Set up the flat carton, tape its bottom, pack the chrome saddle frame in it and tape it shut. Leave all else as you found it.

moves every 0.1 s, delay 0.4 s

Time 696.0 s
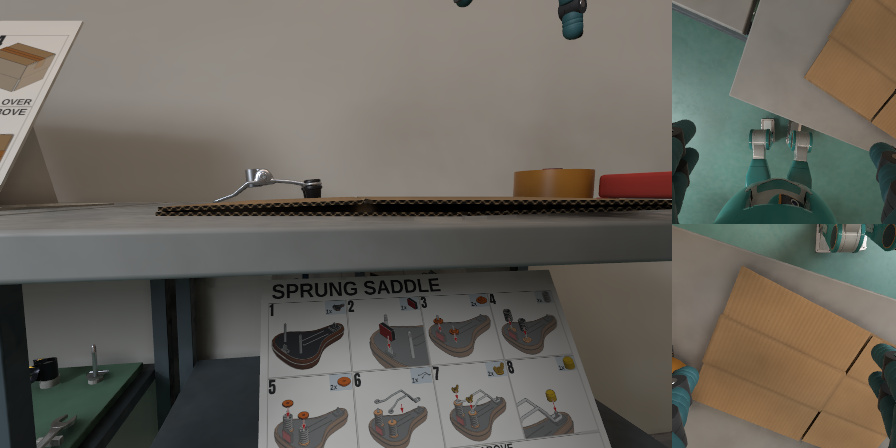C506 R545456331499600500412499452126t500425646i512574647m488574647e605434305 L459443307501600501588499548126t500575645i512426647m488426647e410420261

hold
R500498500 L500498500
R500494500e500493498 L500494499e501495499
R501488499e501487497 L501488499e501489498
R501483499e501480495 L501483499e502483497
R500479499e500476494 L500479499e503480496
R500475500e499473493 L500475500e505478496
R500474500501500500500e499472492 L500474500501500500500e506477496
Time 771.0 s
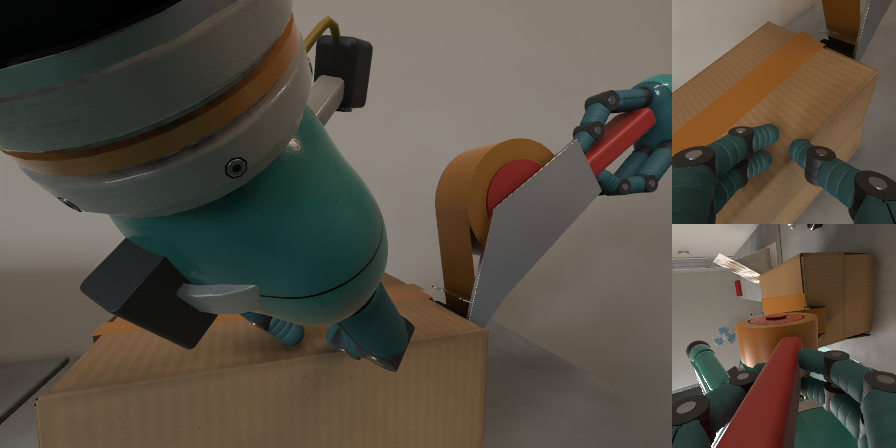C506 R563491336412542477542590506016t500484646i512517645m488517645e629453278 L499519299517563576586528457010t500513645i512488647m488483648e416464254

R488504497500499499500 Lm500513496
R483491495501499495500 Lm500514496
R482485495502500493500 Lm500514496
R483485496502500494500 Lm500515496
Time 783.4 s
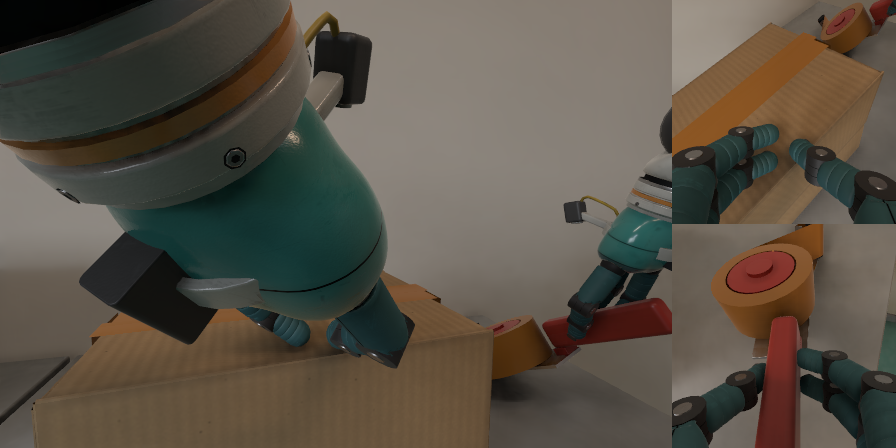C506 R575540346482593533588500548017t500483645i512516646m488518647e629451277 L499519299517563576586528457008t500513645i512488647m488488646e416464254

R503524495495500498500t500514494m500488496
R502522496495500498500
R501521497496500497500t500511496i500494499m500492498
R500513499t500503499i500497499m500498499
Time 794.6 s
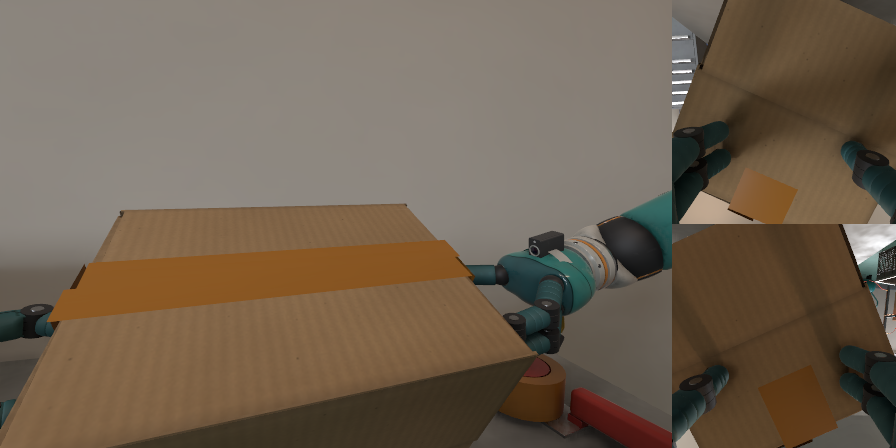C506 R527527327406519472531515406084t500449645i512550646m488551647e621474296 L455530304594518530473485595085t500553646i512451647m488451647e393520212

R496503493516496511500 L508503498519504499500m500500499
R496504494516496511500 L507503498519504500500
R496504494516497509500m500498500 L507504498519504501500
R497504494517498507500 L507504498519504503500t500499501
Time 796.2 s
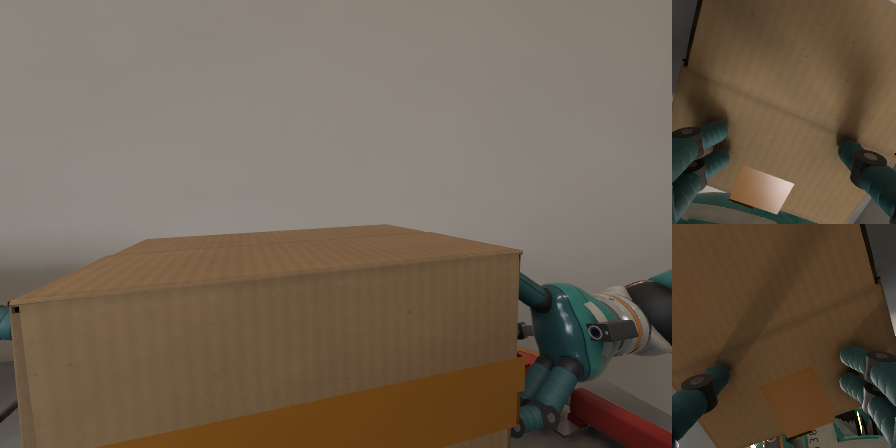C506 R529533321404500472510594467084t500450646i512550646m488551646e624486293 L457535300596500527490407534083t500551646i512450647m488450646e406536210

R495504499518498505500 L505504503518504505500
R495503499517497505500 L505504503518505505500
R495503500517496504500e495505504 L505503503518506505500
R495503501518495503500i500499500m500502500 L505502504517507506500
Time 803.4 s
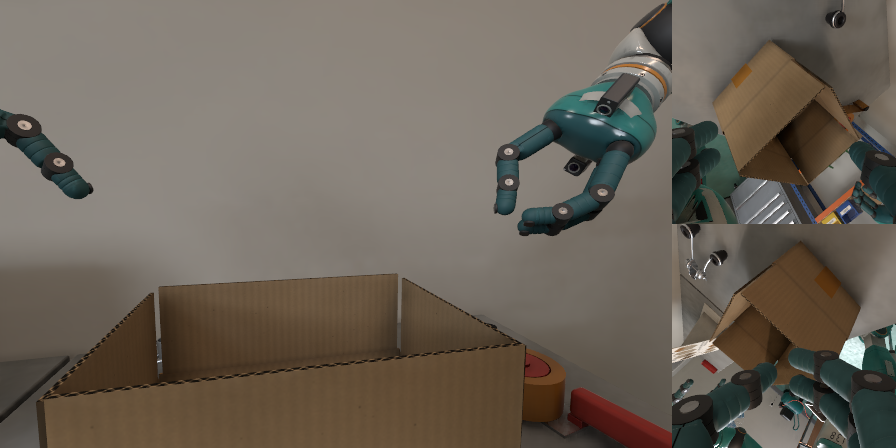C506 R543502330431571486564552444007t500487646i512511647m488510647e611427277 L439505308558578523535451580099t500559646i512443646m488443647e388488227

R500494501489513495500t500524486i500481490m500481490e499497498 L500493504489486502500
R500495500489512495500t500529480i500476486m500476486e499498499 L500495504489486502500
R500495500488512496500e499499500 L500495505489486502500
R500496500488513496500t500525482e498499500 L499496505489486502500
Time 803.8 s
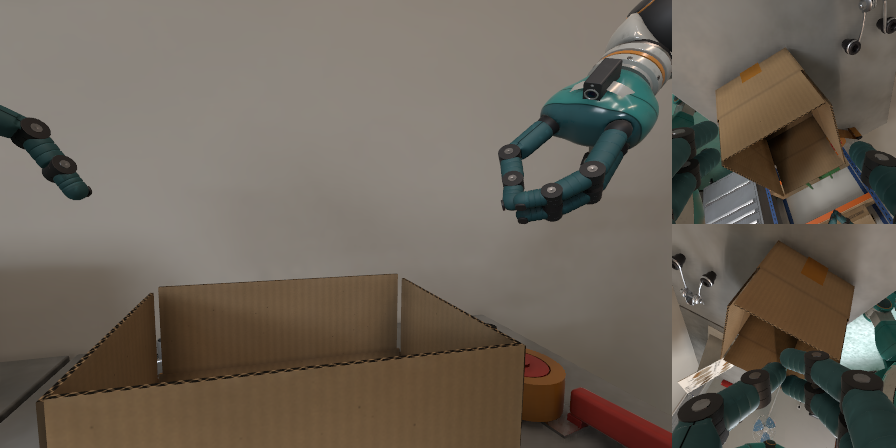C506 R543500330433573486555536424000t500493645i512505647m488505647e610426276 L439503310552583520517467593099t500559646i512443646m488443647e390482231

R499495500488513495500t500520486i500483490m500483490e499499500 L499494504489486502500
R499495500489512495500e499499500 L499494504489486501500
R500495500490511496500e499500500 L500494504490487501500
R501498500493507497500e499500501 L500499503493491501500
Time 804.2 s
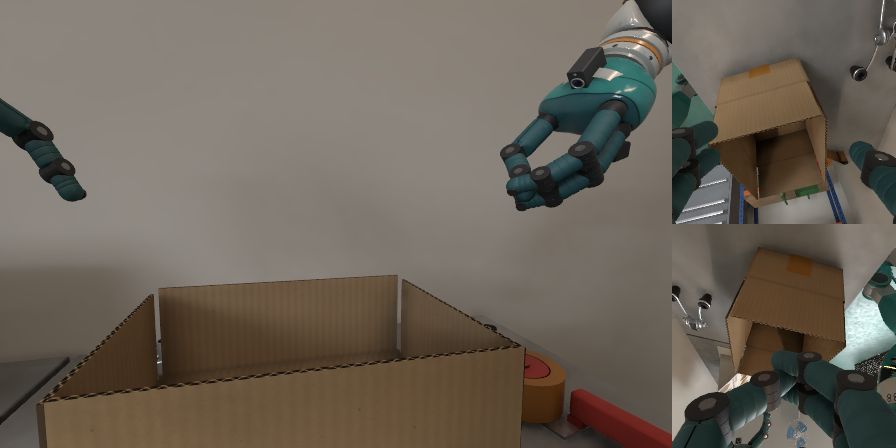C506 R544498330435575485541518411000t500501641i512499644m488498644e610425276 L439501312546588515498484599099t500559646i512443646m488443647e393477235

R500499501497503499500
L500498500
hold
hold
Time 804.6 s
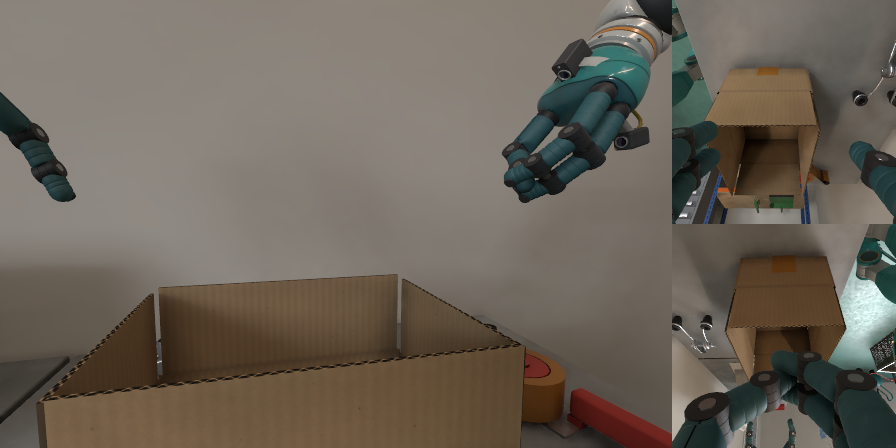C506 R543496330438576484526501403000t500501642i512499644m488499644e609425276 L439499313542590510478499598099t500559646i512443646m488443647e397472239

L500500500
hold
hold
R500505500e507511503 L499507501499500500500e498506502
R499515502499500499500e516527507 L499518502498500499500e493515505
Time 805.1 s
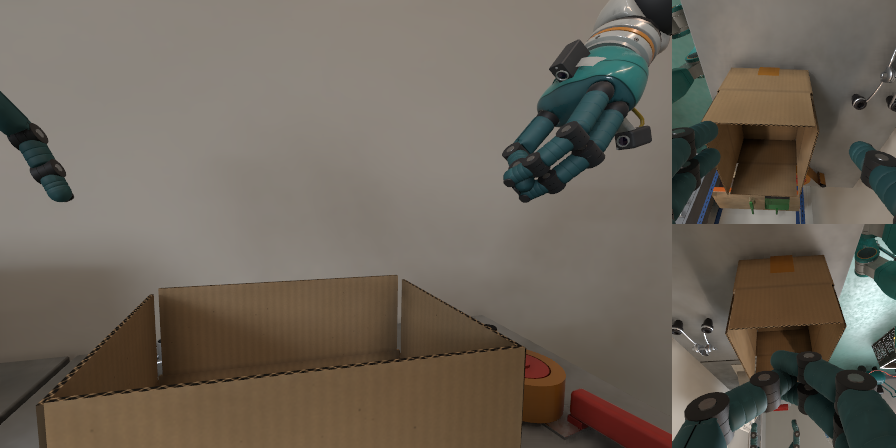C506 R543496330438576484524500403000t500501642i512499644m488499644e609425276 L439499313542590510477500597099t500559646i512443646m488443647e397472239

R499522502e515535508 L500525501e488523506
R500518501e508528501 L500517500e487521505
R500507498e505518495 L500504498502500501500e490511503
R500498497502500501500e506510494 L501494497
R501495499
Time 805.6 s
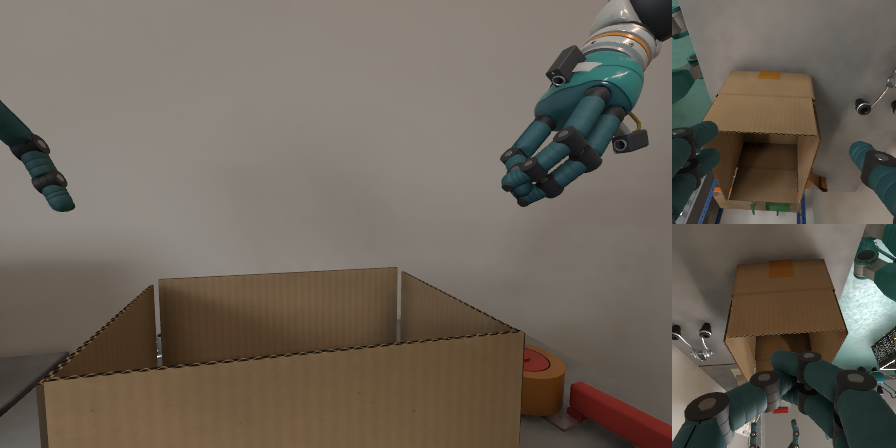C506 R543497330438577483524499403000t500501642i512499644m488499644e612428278 L438501314542590508477502597099t500559646i512443646m488443647e396473241

R501499500
hold
hold
hold
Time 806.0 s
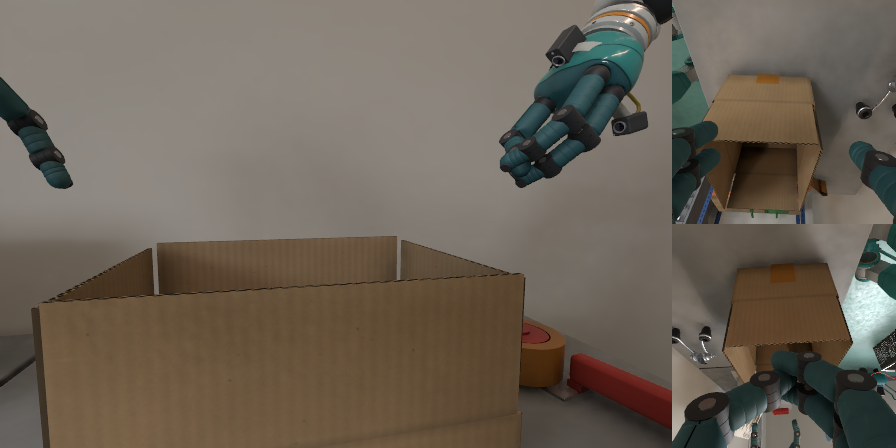C506 R543493330437577485524500403000t500501642i512499644m488499644e615428277 L438495314542590510477500597099t500559646i512443646m488443647e391470242

hold
L500500500 B500500499
B500500492
B500500480
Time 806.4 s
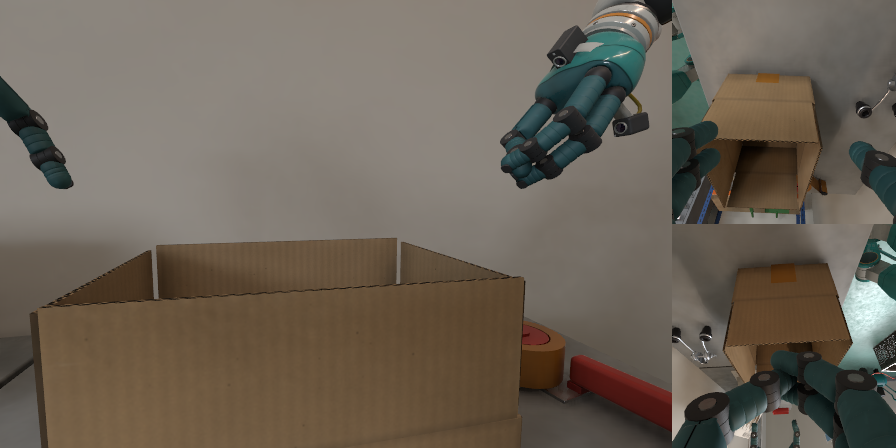C506 R543493330438577484524500403000t500501642i512499644m488499644e616429277 L438496314542590509477501597099t500559646i512443646m488443647e392470242

B500500468
B500500458
B500500448
B501500439
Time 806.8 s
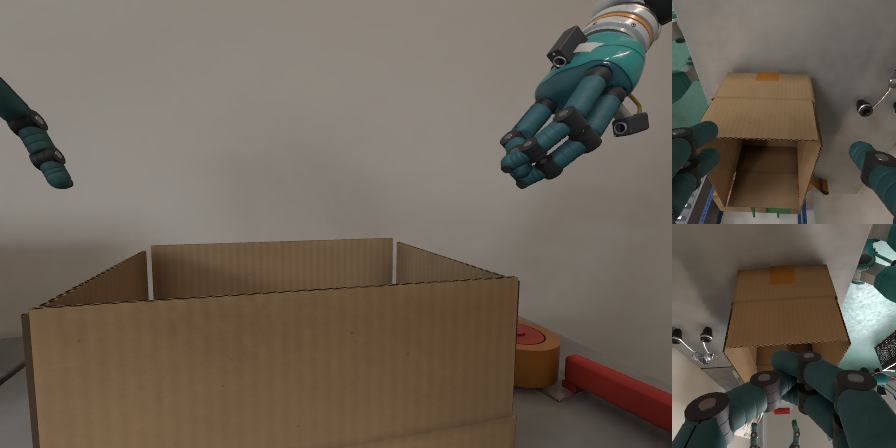C506 R543493330438577484524500403000t500501642i512499644m488499644e615429278 L438496314542590509477501597099t500559646i512443646m488443647e391470241

B501500432
B500500428
R500500500 B500500424
B500500422
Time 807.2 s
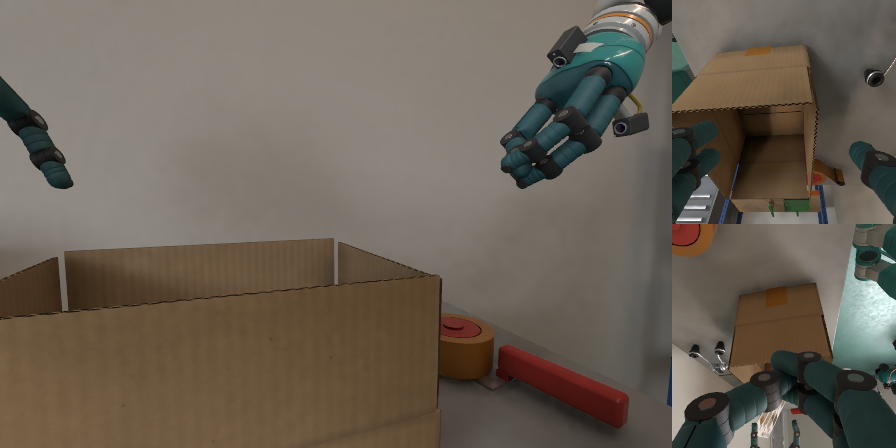C506 R543493330438577484524500403000t500501642i512499644m488499644e614429279 L438496314542590509477501597099t500559646i512443646m488443647e391470239

B500500422
B501500424
B501500427
B500500433
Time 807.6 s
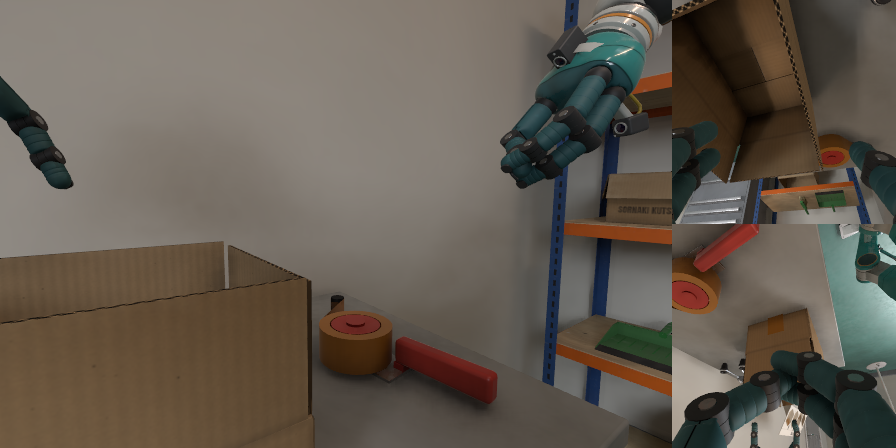C506 R543493330437576484524500403000t500501642i512499644m488499644e616429277 L438496314542590509477501597099t500559646i512443646m488443647e392470242

B500500440
L500500499501500500500 B500500449
B500500458
B500500468
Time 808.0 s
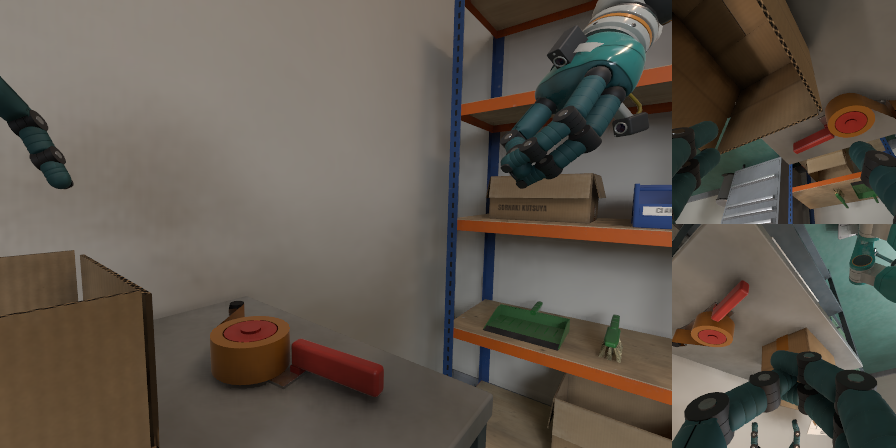C506 R543493330437576485524500403000t500501642i512499644m488499644e614429280 L438496314542590509477501597099t500559646i512443646m488443647e391470239

B500500479
hold
hold
hold
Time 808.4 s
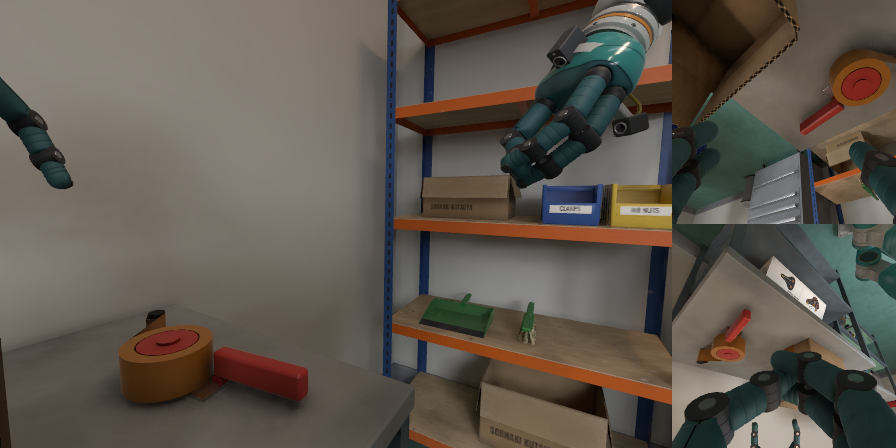C506 R543493330437576485524500403000t500501642i512499644m488499644e615429278 L438496314542590510477500597099t500559646i512443646m488443647e391470240

hold
hold
hold
hold
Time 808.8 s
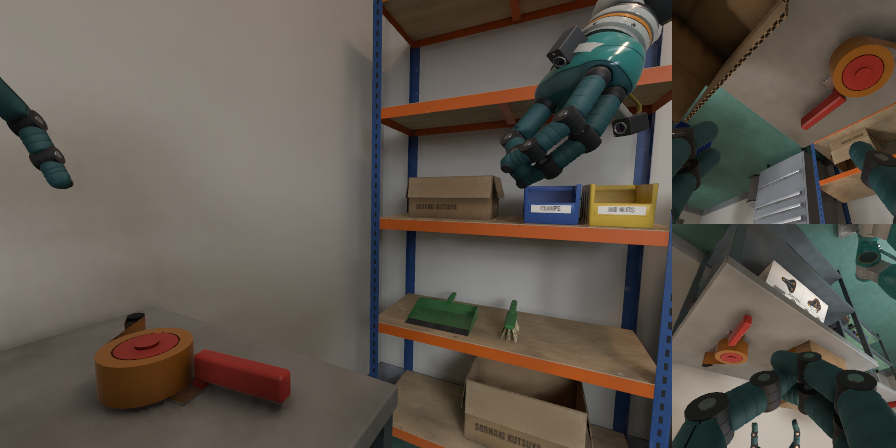C506 R543493330438577484524500403000t500501642i512499644m488499644e616429277 L438496314542590510477500597099t500559646i512443646m488443647e391470242

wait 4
L481501492499496502500
L462502484497491504500
L454503481496489505500
L454503481496490505500
L455502482496490505500
L456502482496490505500
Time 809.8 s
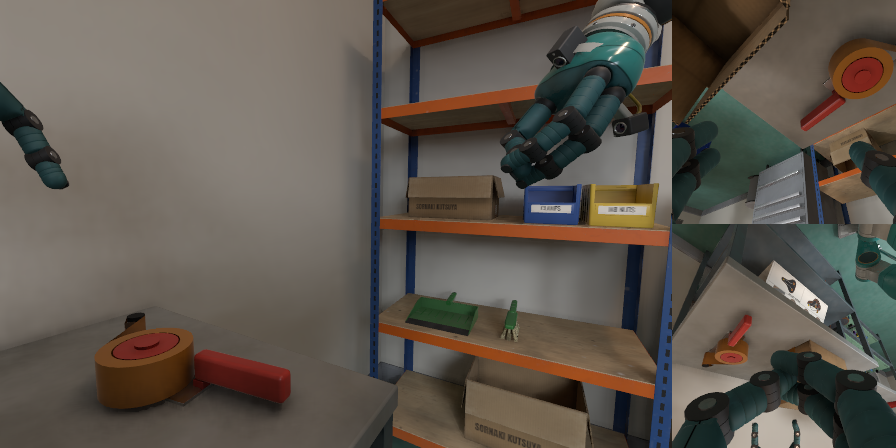C506 R543493330438576484524500403000t500501642i512499644m488499644e615429277 L435496313540591510475500597099t500559646i512443646m488443647e390470240

L456503481496490505500
L455503481497490506500
L455503482497490506500
L455503482496490505500
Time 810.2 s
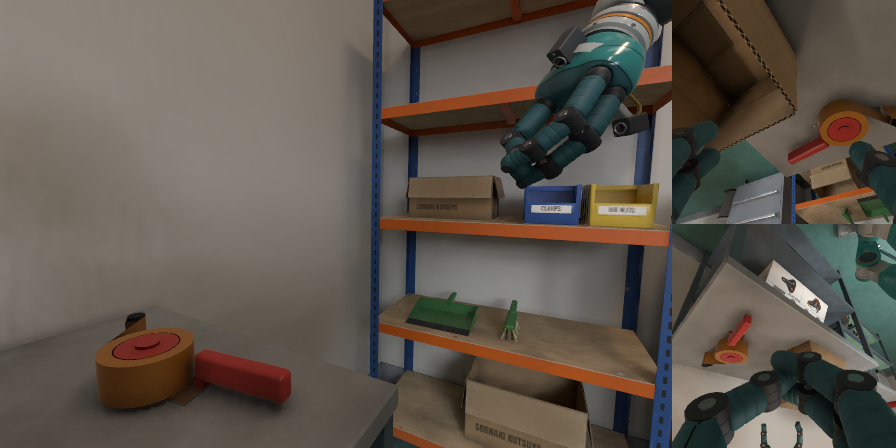C506 R543493330438577484524500403000t500501642i512499644m488499644e616429277 L417497306533594511462503592099t500559646i512443646m488443647e383468229

L455503482496490505500
L455502482496489505500
L455502482496490505500
L455503482497490506500
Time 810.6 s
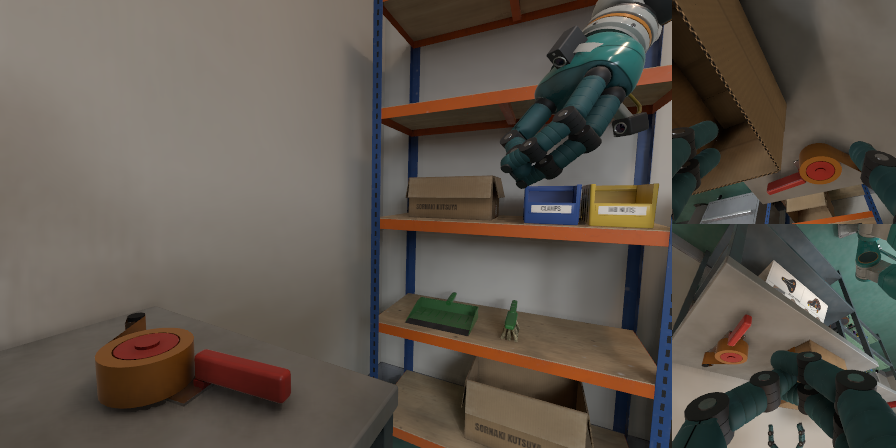C506 R543493330438576484524500403000t500501642i512499644m488499644e616429277 L395498296523597510446504584099t500559646i512443646m488443647e379466220

L455503482497490506500
L455502482496490506500
L456502483496490505500
L457504484497490505500
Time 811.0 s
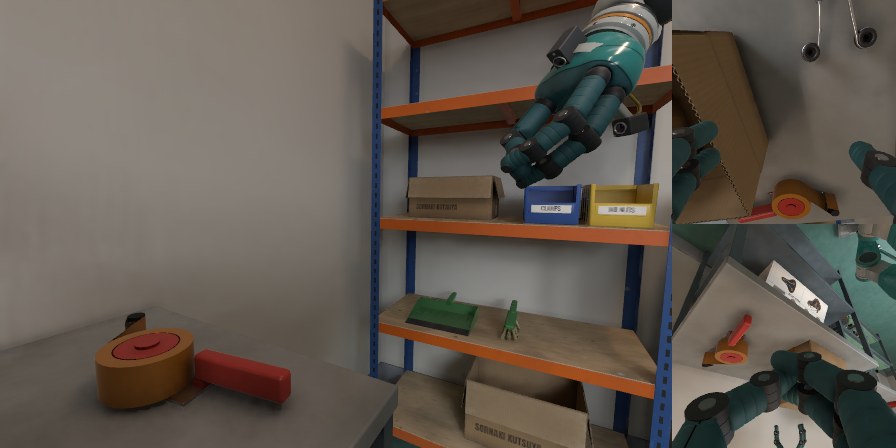C506 R543493330438577484524500403000t500501642i512499644m488499644e615429277 L375500288515599507433505574099t500559646i512443646m488443647e377465213

L461510485497490505500
L468517487497491505500
L480529492
L490538497
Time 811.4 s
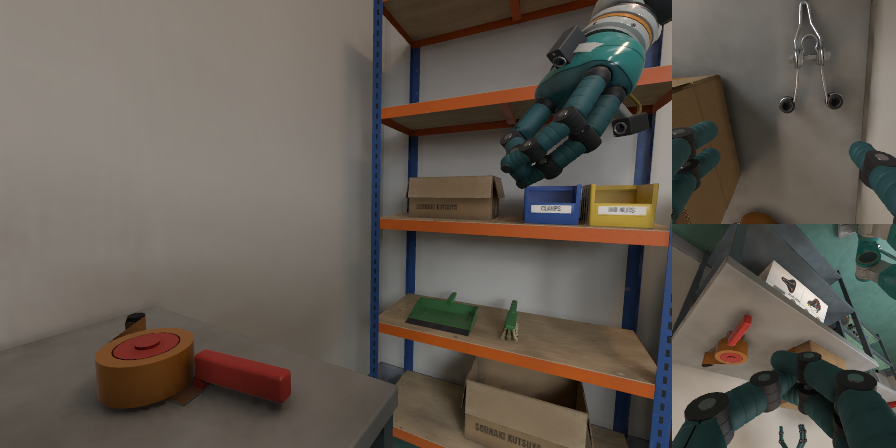C506 R543493330438577484524500403000t500501642i512499644m488499644e615429277 L356501280507600503423503563099t500559646i512443646m488443647e376463210

L496546499
L499544500
L500529500
hold
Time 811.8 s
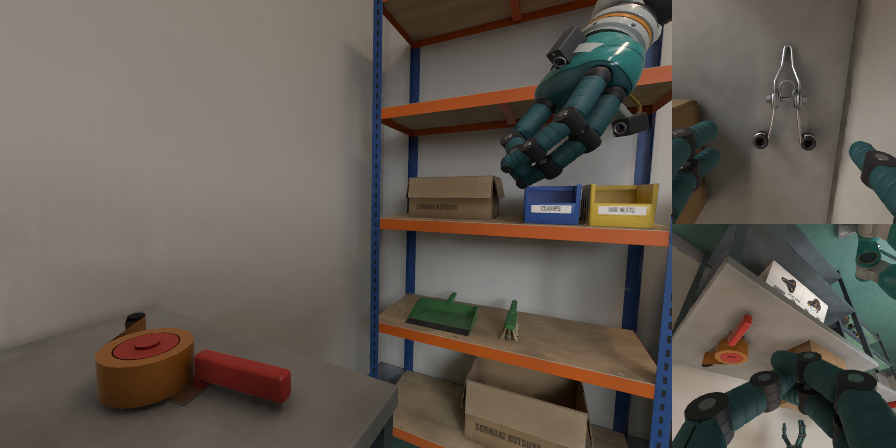C506 R543493330438577484524500403000t500501642i512499644m488499644e615429277 L342508275501600500416501554099t500559646i512443646m488443647e376466209

L501500500
hold
hold
hold
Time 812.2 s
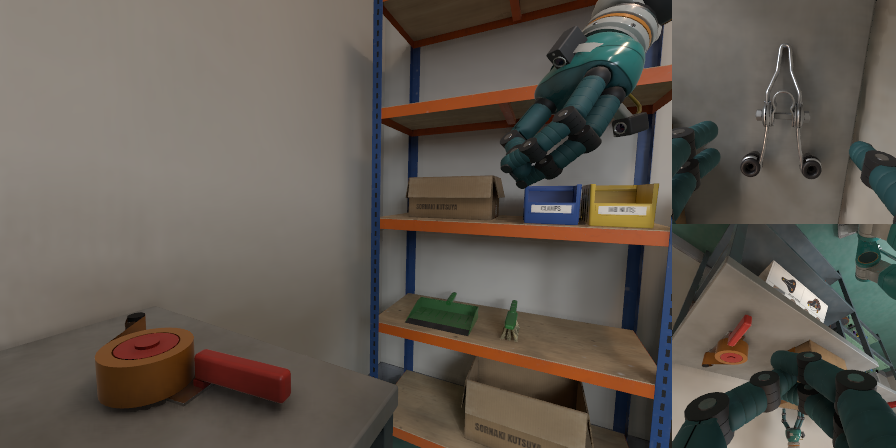C506 R543493330438577484524500403000t500501642i512499644m488499644e616429277 L341525274500600500416500554099t500559646i512443646m488443647e375473208

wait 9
L501517501
L502534501500499500500
L503539501
L502533501500499500500
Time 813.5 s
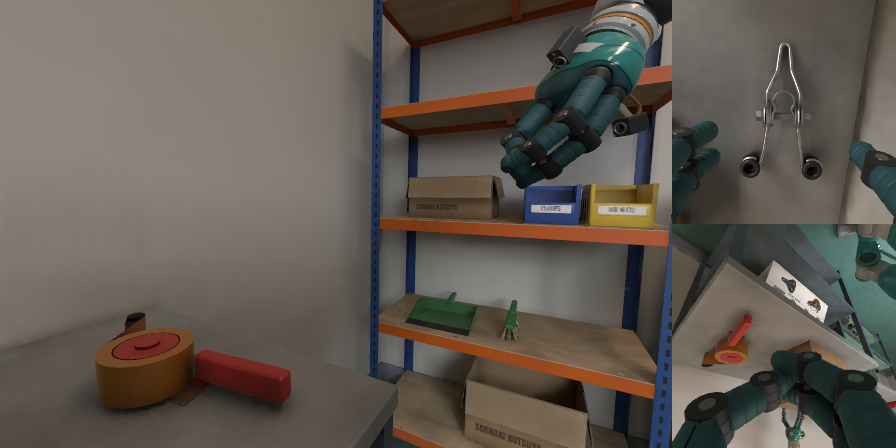C506 R543493330438577484524500403000t500501642i512499644m488499644e615429277 L341525274500600500416500554099t500559646i512443646m488443647e375473207

L501528501
L501523501
L500519500
L500516500
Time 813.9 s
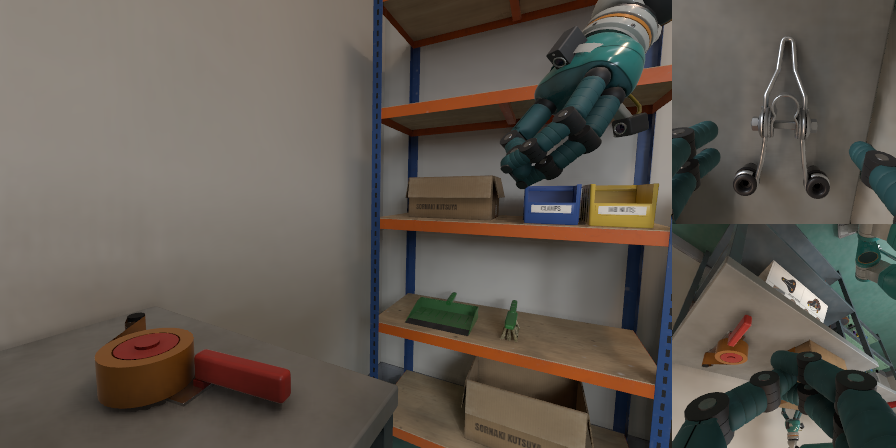C506 R543493330438577484524500403000t500501642i512499644m488499644e616429277 L342537275500600500415500553099t500559646i512443646m488443647e374477207

L500510500
hold
hold
Lt500494500i500505500m500503499
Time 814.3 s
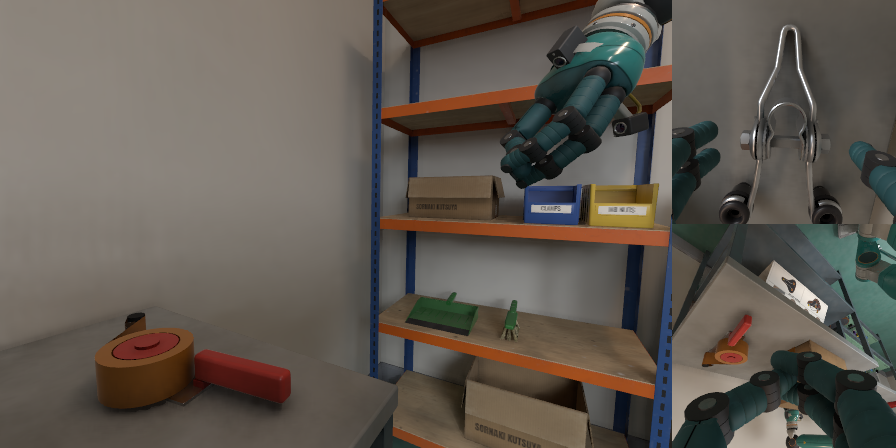C506 R543493330438577484524500403000t500501642i512499644m488499644e615429277 L342547275500600500415500552099t500559646i512443646m488443647e375482208

hold
Li500506500m500504500
Li500506500m500505500
Lt500499500i500506500m500506500
Lt500498500i500506500
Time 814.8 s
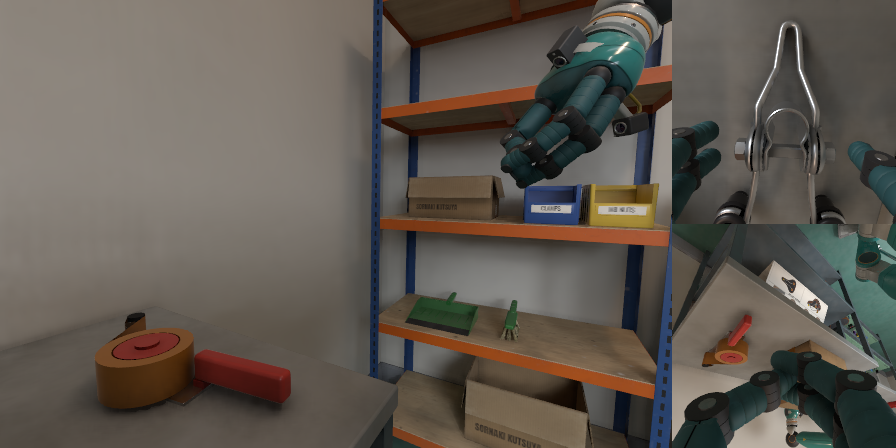C506 R543493330438577484524500403000t500501642i512499644m488499644e615429277 L342550275500600500415500553095t500556646i512445646m488444647e375483208

Lt500497500i500506500m500505500
Lt500496500i500505500m500505500
Lt500496500i500505500m500505500
Lt500496500i500505500m500505500
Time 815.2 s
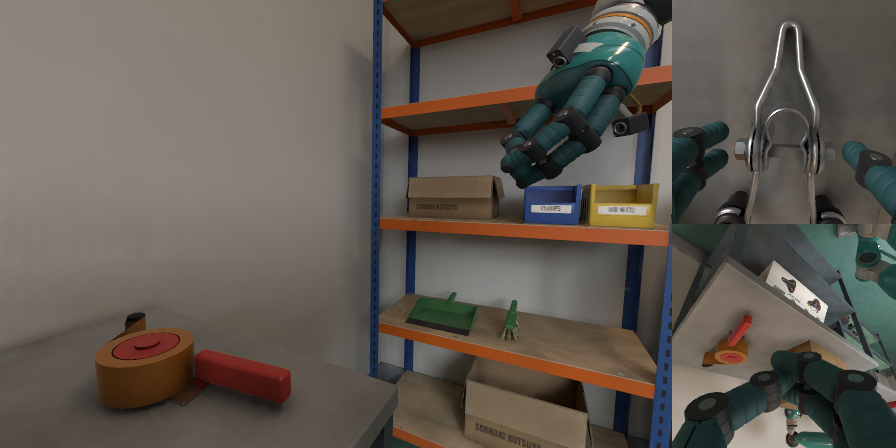C506 R543493330438577484524500403000t500501642i512499644m488499644e615429277 L342550275500600500415500553085t500553646i512452646m488450646e375483208

Lt500496500i500505500m500505500
Lt500496500i500505500m500505500
Lt500496500i500505500m500505500
Lt500496500i500500501m500505500
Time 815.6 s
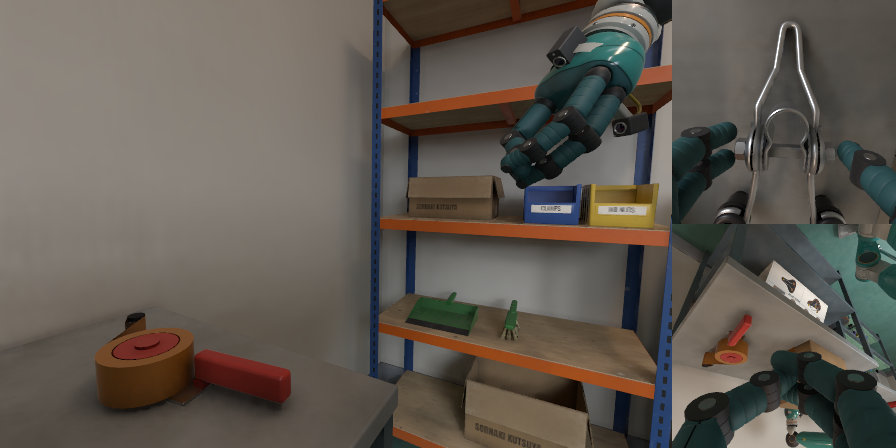C506 R543493330438577484524500403000t500501642i512499644m488499644e615429277 L342550275500600500415500553076t500549646i512458646m488455646e375483208

Lt500495500i500499500m500505500
Lt500501500m500505500
Lt500501500m500501500
Lt500487499i500510499m500509499
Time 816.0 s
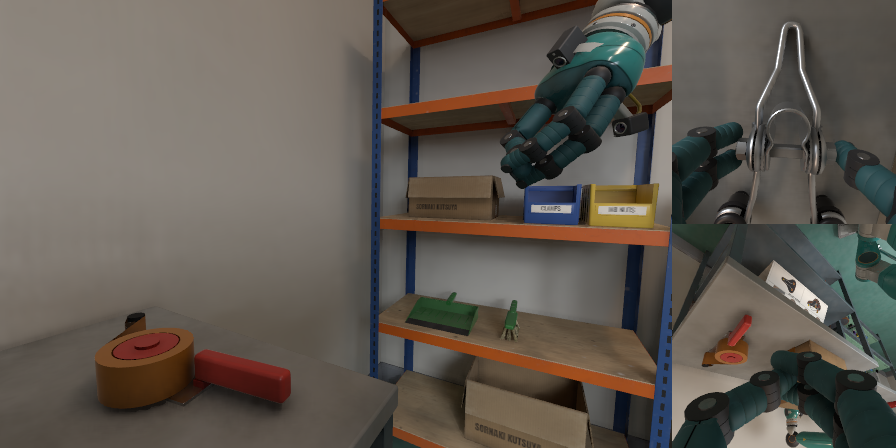C506 R543493330438577484524500403000t500501642i512499644m488499644e615429277 L342550275500600500415500553067t500545646i512461647m488461646e375483208

Lt500472494i500521496m500519496
Lt500462490i500528494m500527493
Lt500465490m500527493
Lt500464489i500529493m500529492
hold
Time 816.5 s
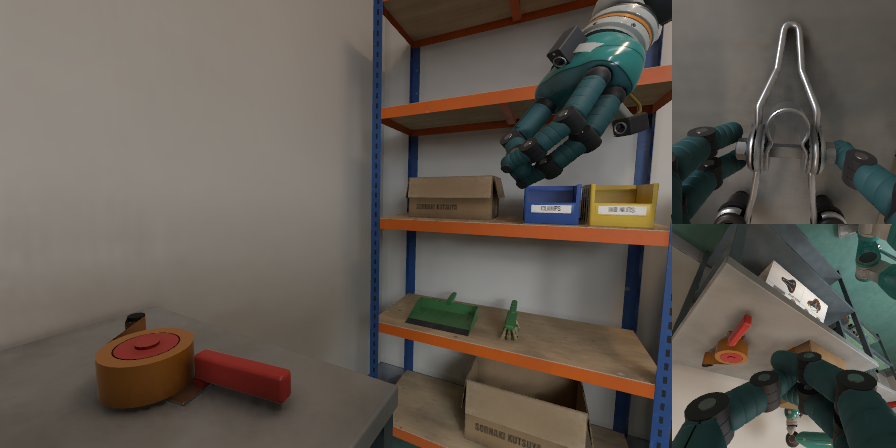C506 R543493330438577484524500403000t500501642i512499644m488499644e615429277 L342550275500600500415500553062t500543646i512462647m488464646e375483208

hold
hold
L500482500
L500464500
L501455500
